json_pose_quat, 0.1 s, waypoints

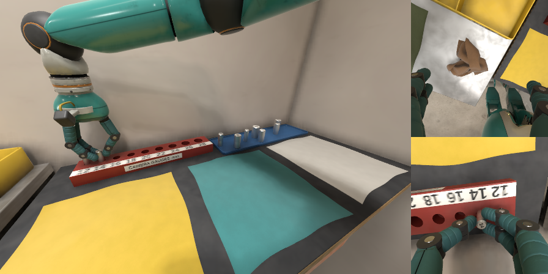R 573 -95 897, 8 -1 -100, 41 91 2, 6, tips 0 -12 146, 12 11 147, -12 10 147. L 425 224 1142, 0 0 -100, 0 -100 0, 126, tips 0 75 145, 12 -74 147, -12 -74 147. Base. Head -46 25. Camera 172 -66 1077, 63 -65 -42, -72 -70 0
{"right": {"position": [0.573, -0.095, 0.897], "rotation": [0.039, 0.209, 0.977, 0.001], "gripper": 0.006, "thumb": [0.000, -0.012, 0.146], "index": [0.012, 0.011, 0.147], "middle": [-0.012, 0.010, 0.147]}, "left": {"position": [0.425, 0.224, 1.142], "rotation": [0.002, 1.000, 0.000, -0.002], "gripper": 0.126, "thumb": [0.000, 0.075, 0.145], "index": [0.012, -0.074, 0.147], "middle": [-0.012, -0.074, 0.147]}, "base": [0.000, 0.000, 0.000], "head": [-0.801, 0.435]}

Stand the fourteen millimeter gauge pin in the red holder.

{"right": {"position": [0.573, -0.095, 0.891], "gripper": 0.003, "thumb": [0.000, -0.011, 0.145], "index": [0.012, 0.010, 0.147], "middle": [-0.012, 0.009, 0.147]}, "left": {"position": [0.425, 0.224, 1.143]}, "head": [-0.792, 0.435]}
